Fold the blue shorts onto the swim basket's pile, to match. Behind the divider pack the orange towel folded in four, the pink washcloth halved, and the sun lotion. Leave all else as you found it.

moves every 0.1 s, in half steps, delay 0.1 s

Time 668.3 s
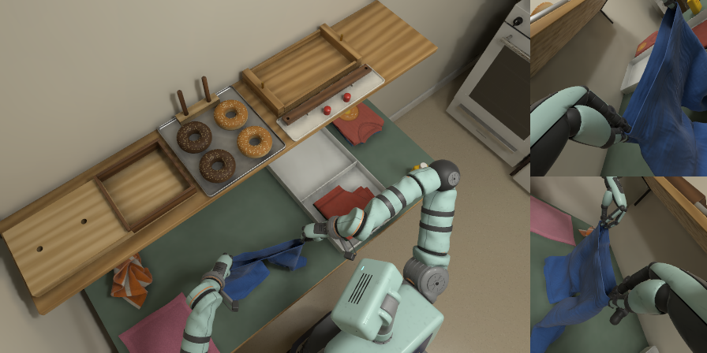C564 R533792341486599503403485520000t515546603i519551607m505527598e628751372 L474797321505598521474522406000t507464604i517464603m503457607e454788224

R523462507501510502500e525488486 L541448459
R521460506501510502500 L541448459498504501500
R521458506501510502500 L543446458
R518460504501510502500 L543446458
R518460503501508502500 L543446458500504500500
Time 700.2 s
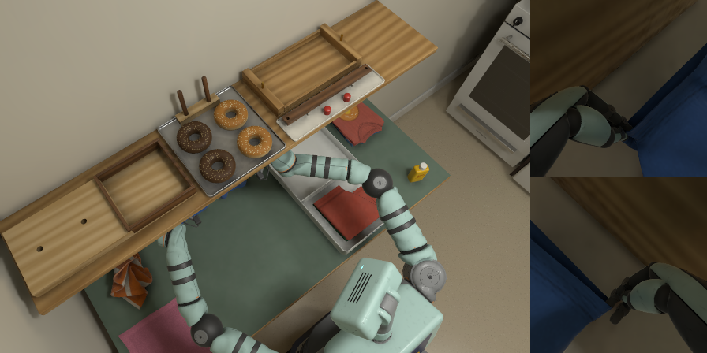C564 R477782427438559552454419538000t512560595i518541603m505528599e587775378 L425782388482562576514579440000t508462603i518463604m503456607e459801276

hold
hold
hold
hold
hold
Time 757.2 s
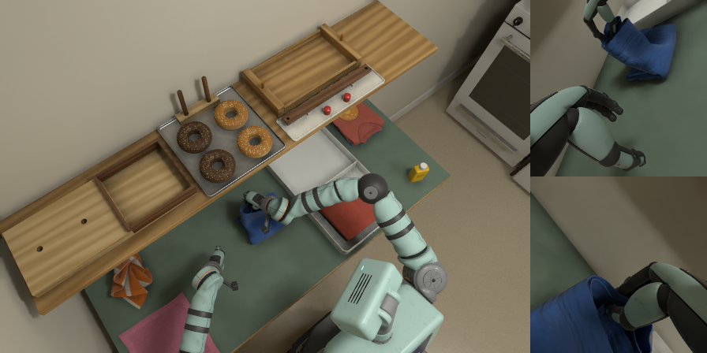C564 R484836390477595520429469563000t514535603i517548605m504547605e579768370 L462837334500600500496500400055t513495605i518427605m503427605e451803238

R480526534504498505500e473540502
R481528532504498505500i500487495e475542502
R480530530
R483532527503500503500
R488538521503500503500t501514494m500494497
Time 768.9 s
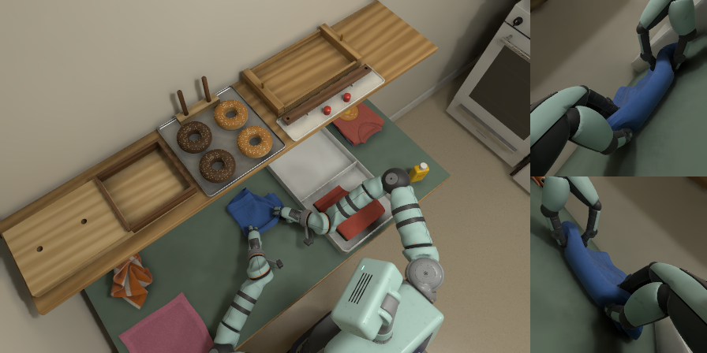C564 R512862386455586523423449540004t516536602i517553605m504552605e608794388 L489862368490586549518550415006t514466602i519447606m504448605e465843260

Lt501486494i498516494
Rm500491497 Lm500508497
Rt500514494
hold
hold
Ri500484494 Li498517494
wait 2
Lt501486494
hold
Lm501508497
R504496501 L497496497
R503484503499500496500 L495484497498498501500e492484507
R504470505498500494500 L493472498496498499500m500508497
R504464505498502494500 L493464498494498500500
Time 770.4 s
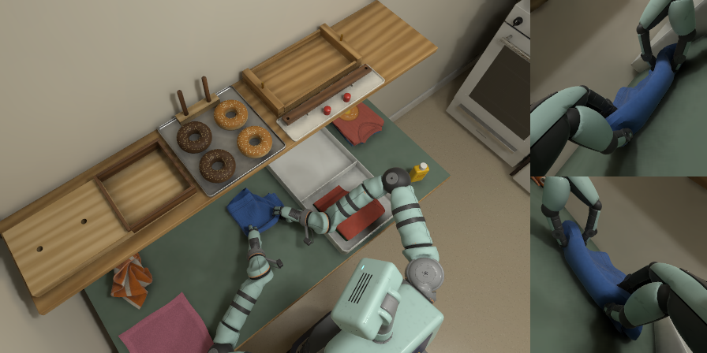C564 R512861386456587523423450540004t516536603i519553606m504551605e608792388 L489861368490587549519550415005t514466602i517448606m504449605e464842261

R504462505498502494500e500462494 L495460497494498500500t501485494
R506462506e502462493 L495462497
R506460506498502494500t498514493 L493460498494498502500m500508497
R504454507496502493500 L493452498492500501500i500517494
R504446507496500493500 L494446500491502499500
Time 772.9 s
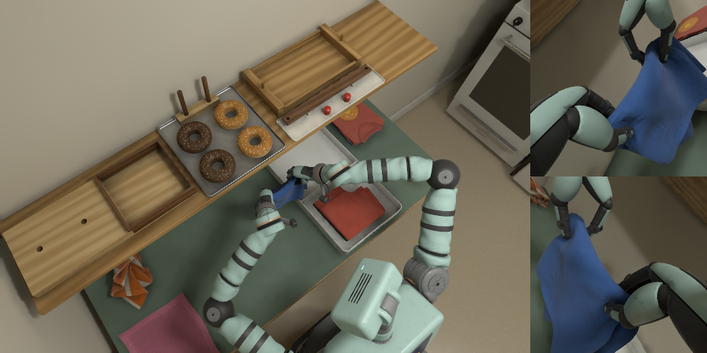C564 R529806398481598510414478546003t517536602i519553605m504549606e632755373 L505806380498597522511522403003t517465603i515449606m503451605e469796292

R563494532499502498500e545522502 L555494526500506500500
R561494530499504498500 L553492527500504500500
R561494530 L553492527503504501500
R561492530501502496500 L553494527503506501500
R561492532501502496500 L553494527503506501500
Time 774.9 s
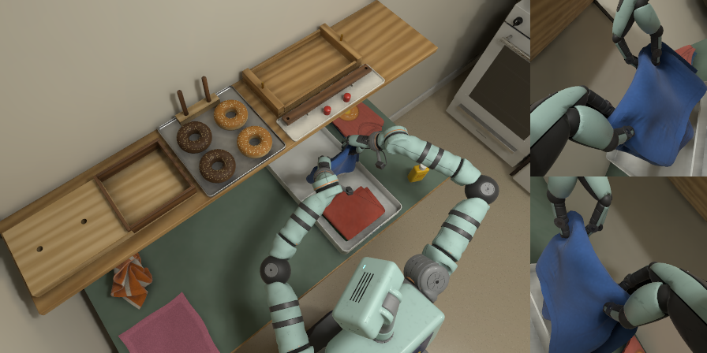C564 R574805424485598509415483550003t517536602i519553605m504549606e662771369 L550805406501597524498524403003t517465603i515448606m503451605e507791315

hold
hold
hold
hold
hold
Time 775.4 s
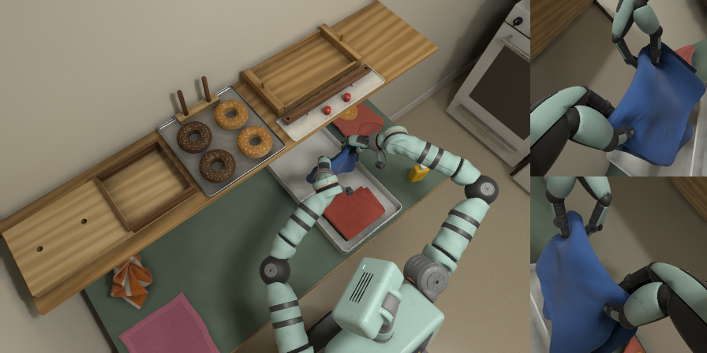C564 R574805424485599509415483550003t517536602i519553605m504549606e662771369 L550805406501597524498524403003t517465603i515448606m503451605e507791315

hold
hold
hold
hold
hold
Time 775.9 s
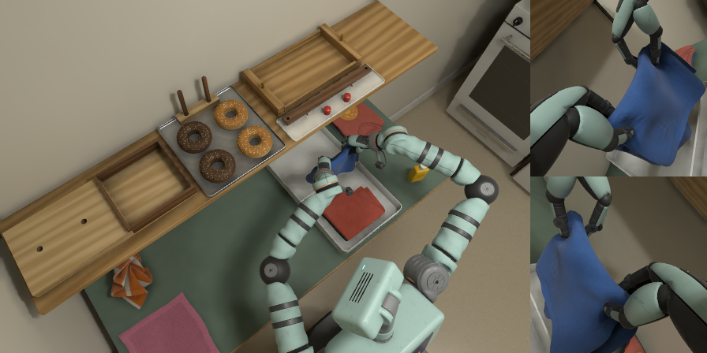C564 R574805424485599509415483550003t517536602i519553605m504549606e662771369 L550805406501597524498524403003t517465603i515448606m503451605e507791315

hold
R495500510504500505500 L485500505506500500500
R486508521508502510500 L476506516513500500500
R482512527508502512500e484494509 L473510520517502501500
R482510527508500512500 L473510520517502501500
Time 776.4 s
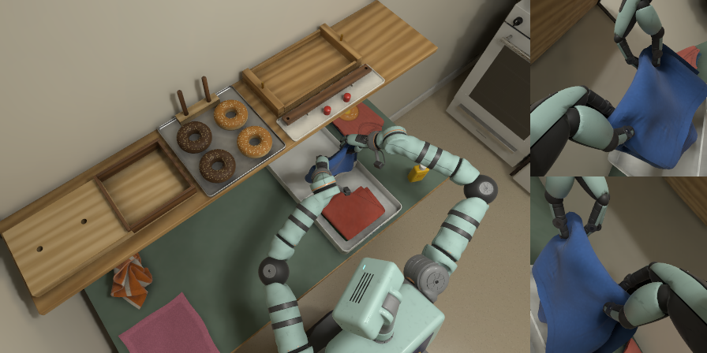C564 R572807427480597512416477550003t517536602i519553605m504549606e660771370 L547807409501595530498530405003t518465603i515448606m503451605e504794315

R483508527509500514500 L473508520516500499500
R487510523508502512500 L477510518515500499500
R496512512506502506500 L485512505509500501500
R504514499503500503500 L494512494
R508514491 L500512487
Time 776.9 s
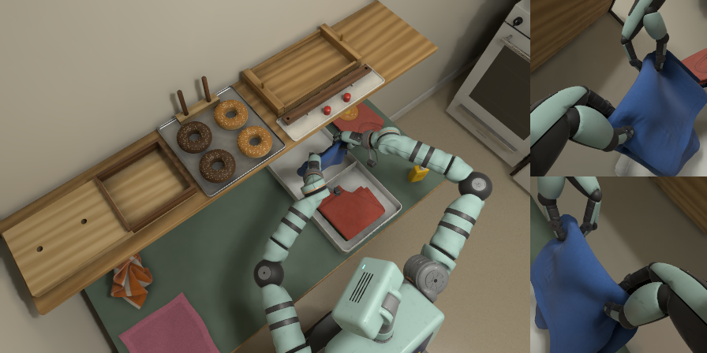C564 R567811433471594517419467548003t517536602i519553605m504549606e659772371 L543811414501591540497540409002t518464603i515448606m503451605e502799314

R509514489 L501514485
R510514491 L499514485
R511516490 L502514487e493506498
R516518484502500499500 L506518481
R520520477 L510520473
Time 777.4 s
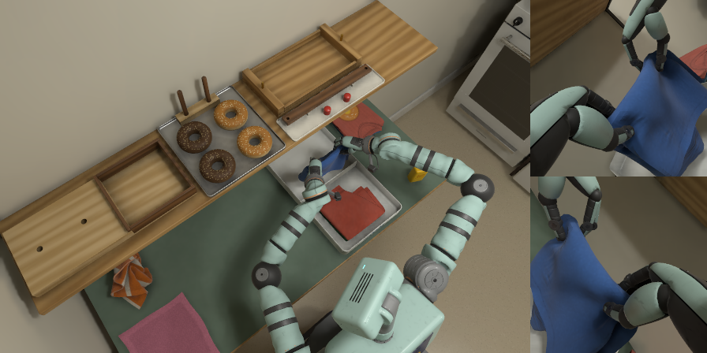C564 R569816430471594517419466548003t517536602i519553605m504549606e662774370 L545816412501591541497541409002t518464603i515448606m503451605e500802314

R521520474500498500500 L513520468498500501500
R520520472 L513520468
R523522473500498500500 L513520470498502501500
R523522473 L513522470496502499500
R521522474500498500500 L513522470
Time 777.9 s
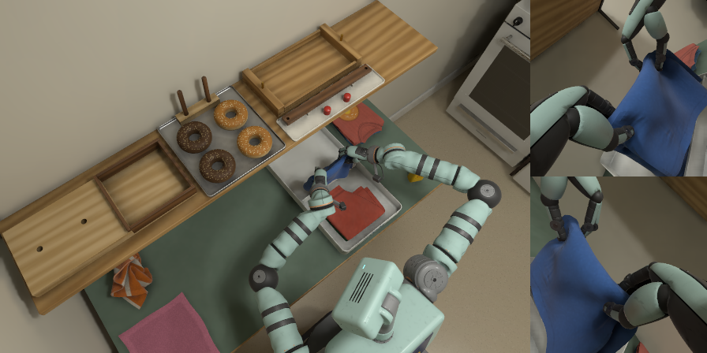C564 R574823424470594516418466546003t517536602i519553605m504549606e668778366 L550823405501592539496539408002t518464603i515448606m503451605e498807312

R520522472499498498500 L513522470498500501500
R524522471499498496500 L515522468496502501500
R525522468499496496500 L516524465494502502500
R525524468499496496500 L518524465494502502500
R525526468499496496500 L518524467494502500500
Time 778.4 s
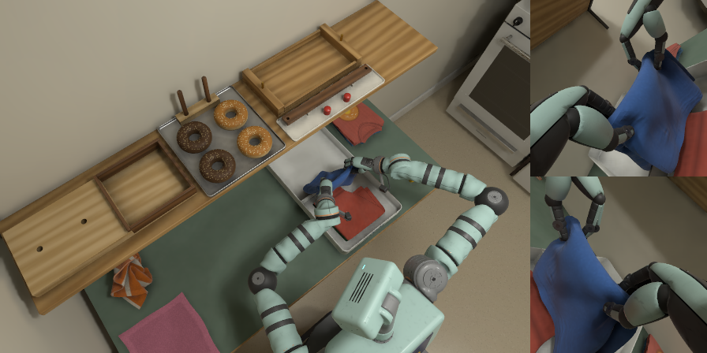C564 R580830416471595515416468544003t518536602i519553605m504549606e674781361 L556830397502593536495536407002t518464603i515448606m503451605e497812312

R525524468498496494500 L518524467494502500500
R525524468498494494500 L518524465494502502500e499510498
R525524468498494494500 L518526465494502502500e499508498
R524524471498496494500 L518526467494502500500
R524524471499496496500 L518524467494502500500
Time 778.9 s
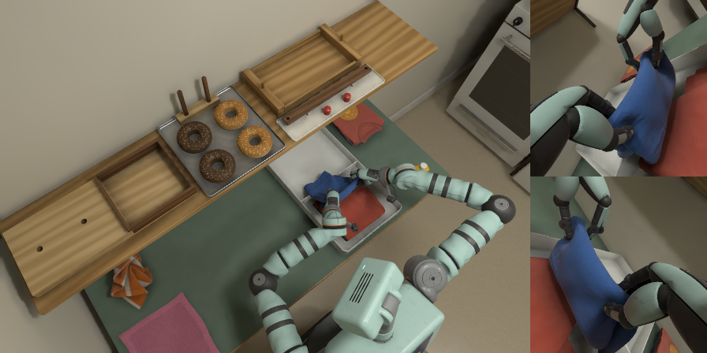C564 R587838408475596512413472540003t518536602i519553605m504549606e679784356 L562838389502595531493531405002t518464603i515448606m503451605e498815311

R525524468499496496500 L518524465494502502500
R525524468498496494500 L520524464494502502500
R523522469498496494500 L518524467494502502500
R522518472496496495500 L515520470494502502500
R522514476498496494500 L514514472494502502500
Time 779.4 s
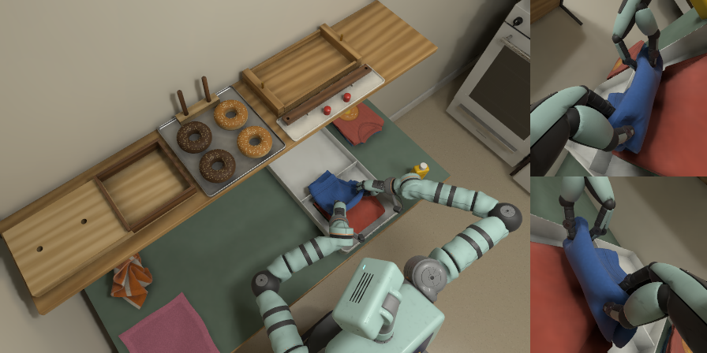C564 R593845400478597509410476538003t518536602i519553605m504549606e683786351 L568846381502596526491526404002t518464603i515448606m503451605e500820311

R520512477498496494500 L514512472
R519510475498496494500 L514512472496500499500
R520510477498496494500 L514512472494500500500
R518510477498496494500 L514512472494502502500
R520512477498496494500 L514512472494502502500
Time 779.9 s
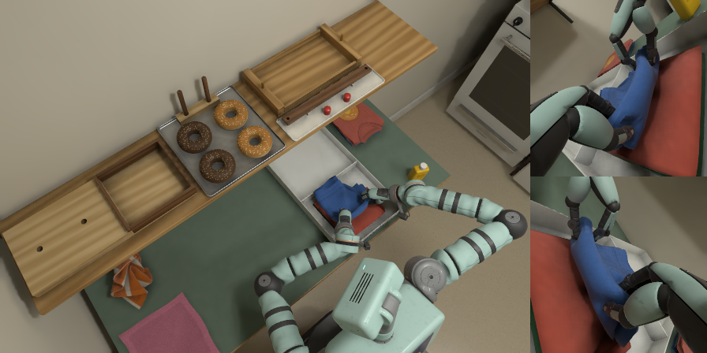C564 R598850393482598507408481534003t518536602i519553605m504549605e686787346 L573850375502598522490522403003t518465603i515448606m503451605e502822311

R520512477498496494500 L514512472
R519512475498496494500 L514512472494500502500e507502502
R518510477498498494500 L512514473e507500502
R512506485 L508510480496502501500e504504499
R508504493499498496500t497516493
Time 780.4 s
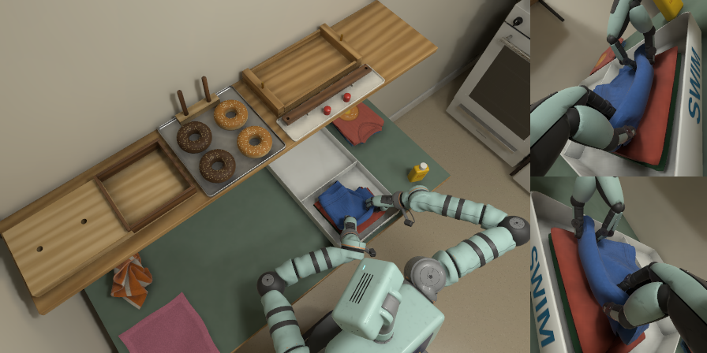C564 R602853388486599505407485532004t518535603i519553605m504549605e688788342 L577853370502598519489519402004t519466603i515448606m503451604e504823311

hold
R504504501499500498500
hold
hold
R508498497 L502500493
R508492493 L505494490t496485493m501506498
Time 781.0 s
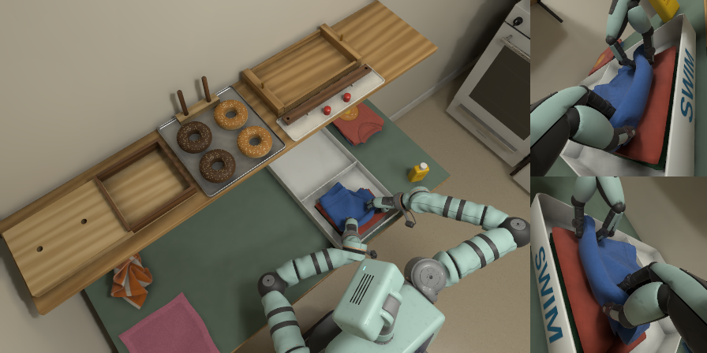C564 R602853387487599504406486532004t518535603i519553605m504549605e688788341 L578853369502598519489519402004t519466603i515448606m503451604e505823311

R508494493 L503496491t496487494i502516494
Rt497515493 L499498492t496488495i502515495m500505499
R504496499t496510496i499487496m500495498 L497498492t495492496i501512496m500503499
Rt495499500i499494499m499500499 Lt494501499i500505498m500499500
R502496499t495490502i499500500m499504500 L498498494t493508501i500499499m500495501
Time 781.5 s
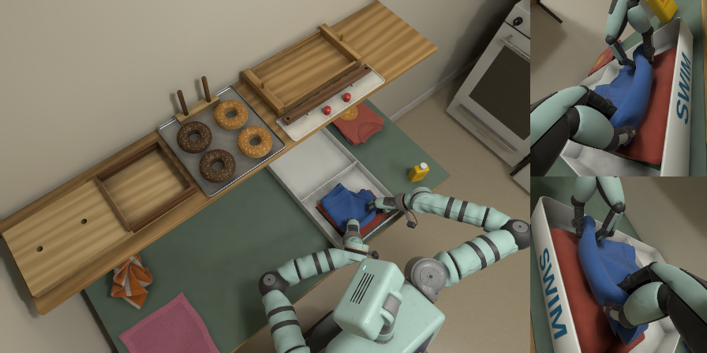C564 R603852386487599504406486532004t518535603i519553606m504549605e689788340 L579852368502598518489518402005t519467603i517448606m503451605e505823312

Rt494489502i499500500m500505500 Lt494509501i501499499m500495501
R502496499t495490501m500505500 Lt495508501m500495501
Rt496493500m500502500 Lt496505500
Ri500500499 Lm500497500
Rt499498499i500502499m500501500 Lt498504500i500498500m500495500
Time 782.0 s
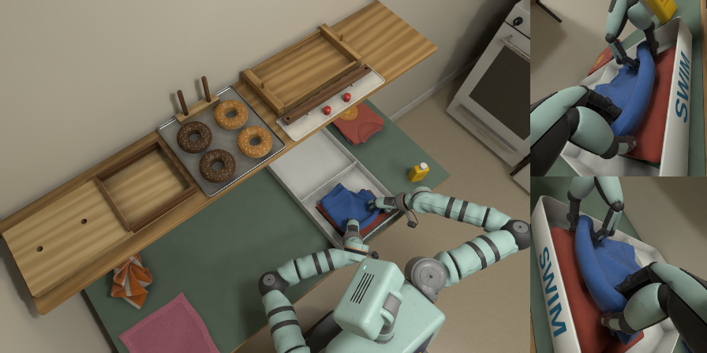C564 R604852386487599504406487532019t512522605i518554606m503554605e689788340 L578852367501598518488518402019t512477604i518445605m504446605e505823311

Rt501500500i500504499m500502500
Rt501500500i500504500m500503500 L499496496t499505500i500496499m500495500
R501496496t501498500i500504500m500504500 Lt501502500i499495499m500495500
Li499496500m500495500
Lt502499500i500498501
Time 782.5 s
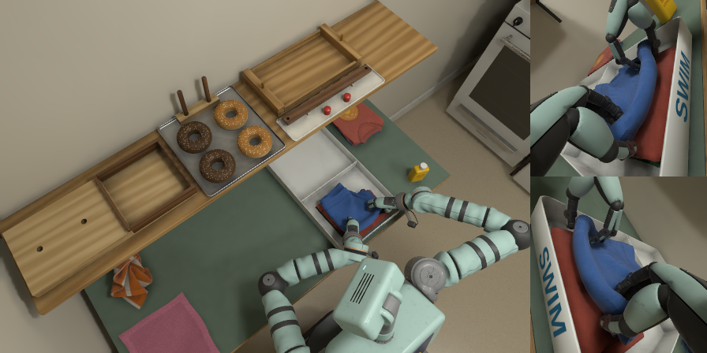C564 R604852386487599504406487532025t512520605i518558605m503558605e689788339 L578852367501598518488518402029t511482604i518441604m504439605e505823311

R499496498t500498500i500502500m500503500 L501496497t501502500i500498501
Rt500497500i500503500m500504500 Lm500500501
Rm500503500 Lm500501500
hold
Rt500497500i500503500m500502500 Lt500502500i500497500m500498500
R501496496t500497500m500503500 L499496496t500503500
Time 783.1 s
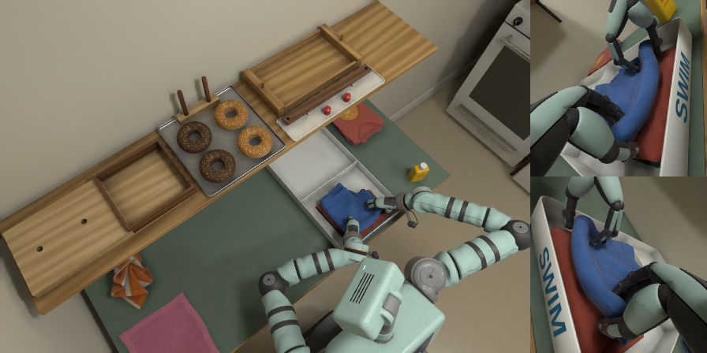C564 R604852386487599504406487532033t512516604i518562605m503562605e689788339 L578852367501598518488518402034t512484604i518438606m504437605e505823312

Li500497500
Lm500499500
R499496498t501497500i500503500m500502500 Lt500502500i500498500m500498500
Rt501497500m500503500 Lt500503500i500497500m500497500
L501496496
hold
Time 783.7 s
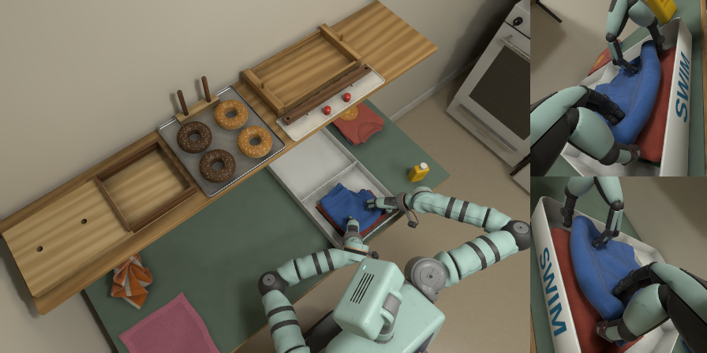C564 R604851386487599504406487532042t513512604i518567605m503567605e689788339 L578852367501598518488518402042t512488604i518433606m503433605e505823311

R501494496t500498500i500502500m500502500 Lt500502500i500498500m500498500
R503488495 L500490494
R506484494t500498500i500502500m500502500 L501484491t500502500i500498500m500498500
R506482494 L501482489
R506480494t500498500i500502500m500502500 L503482489t500502500i500498500m500498500
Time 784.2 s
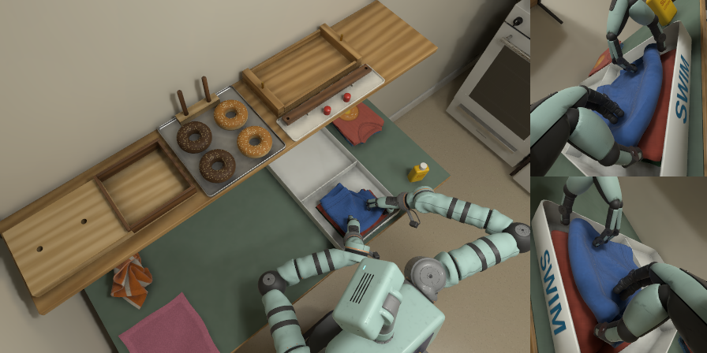C564 R605849386487599504406487532046t513510604i518569605m503569605e690788337 L579849366502598518488518402047t512490604i518431606m503431605e505822312

R506480494 L501482489
R506480494 L499478490
R501468502499500496500 L490468489496500499500
R495456510498500494500 L481458487492500501500
R490452514497500492500e493494523 L475452489492500501500
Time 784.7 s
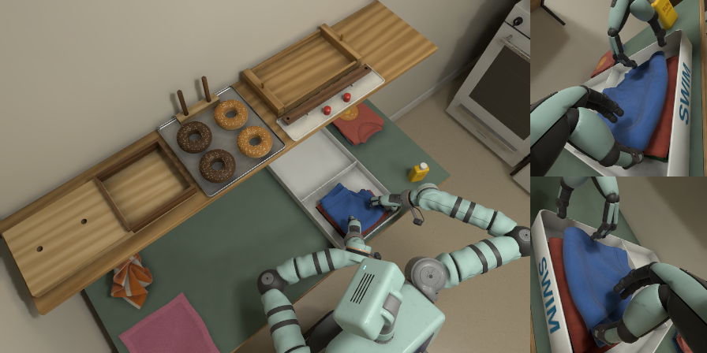C564 R606842386490599503406489532049t513508604i518570605m503571605e690787336 L577842363502599515488515402049t512492604i518430606m503430605e503818312

R490452514497500492500 L475452489492498501500
R492452515498500494500 L477452489492500501500
R494456513498500494500 L477454489492500501500
R494472506 L487470492
hold
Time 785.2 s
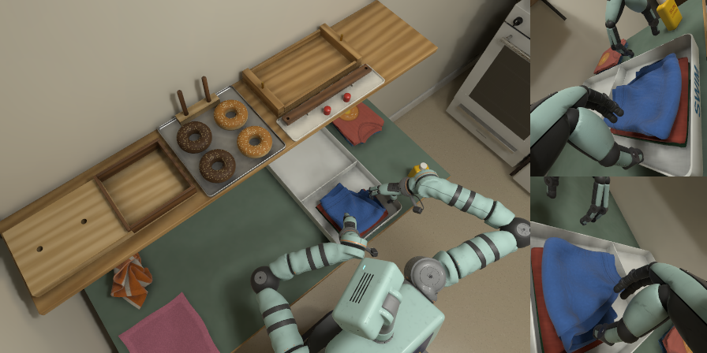C564 R604831390496600501405495532049t513508604i518570605m503571605e688785341 L571831361501600508489508401050t512492604i518430606m503430605e499810313

hold
R501496497
hold
hold
L497498497
L496498495
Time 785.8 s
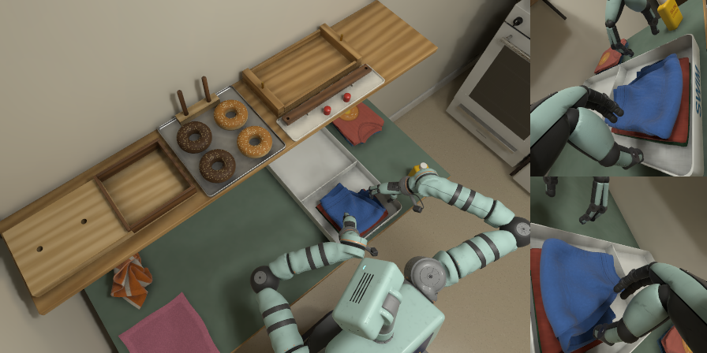C564 R604831390495600501405495532049t513508604i518570605m503571605e688785341 L571831361501600508489508401050t512492604i518430606m503430605e499810312

hold
hold
L499498498
hold
L479490494500496500500
L442478492504490501500
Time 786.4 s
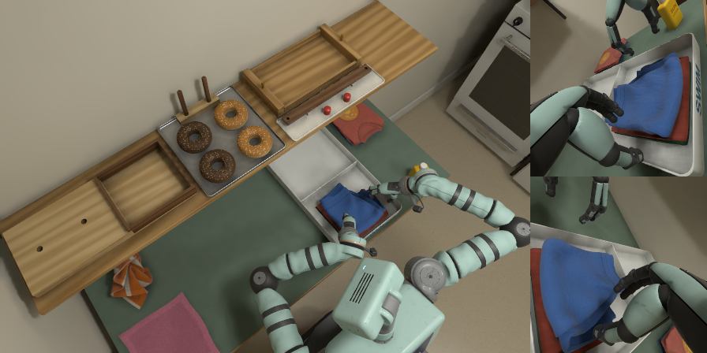C564 R604831390495600501405495532049t513508604i518570605m503571605e688785341 L569831360501600508490508401050t512492604i518430606m503430605e497809312

L417472490506486500500
L410470488506484500500
L410470490507484502500
L412468489505484503500
L414470488504484501500
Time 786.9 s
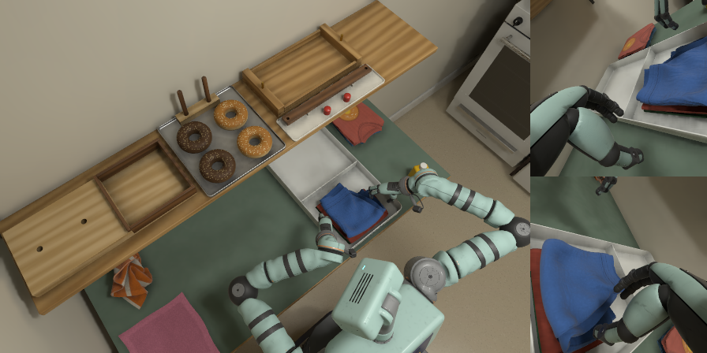C564 R604831390495600501405495532049t513508604i518570605m503571605e688785341 L545824358499599514504514401050t512492604i518430606m503430605e480805302

L412470489506484500500e448498456
L411476487504484501500e451504455
L413484485505484503500e455504452
L414488482505484503500e455506447
L416490481505484503500
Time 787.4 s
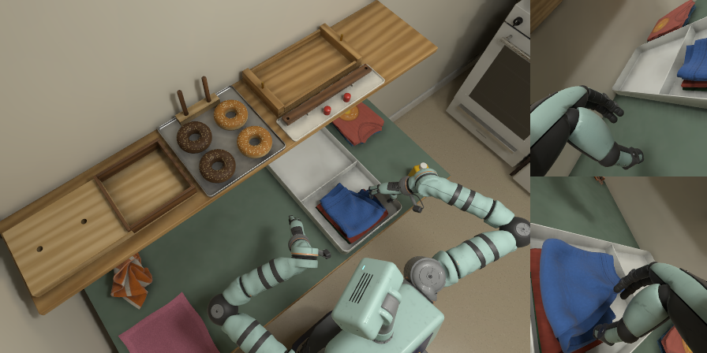C564 R604831390495600501405495532049t513508604i518570605m503571605e688785341 L521819354496598519519519404050t512492604i518430606m503430605e466805288

L414492482503484503500
L414492482503486501500
L414492482504484501500
L414492482505484503500
L416492481505484503500e478516446
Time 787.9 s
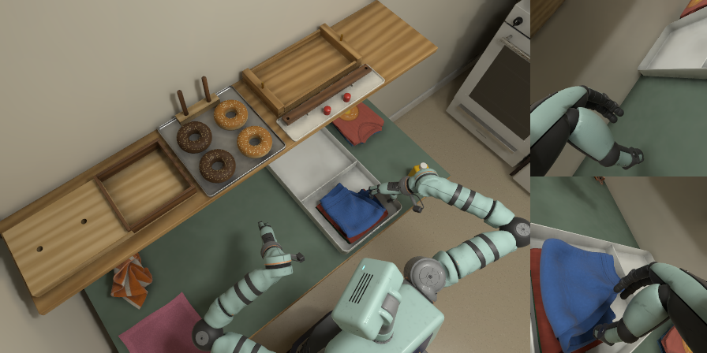C564 R604831390495600501405495532049t513508604i518570605m503571605e688785341 L497817350492597522532523408050t512492604i518430606m503430605e456807271

L416492481505484503500
L414492482503486503500
L414490482503486503500
L413492480505484503500
L410496477505480503500
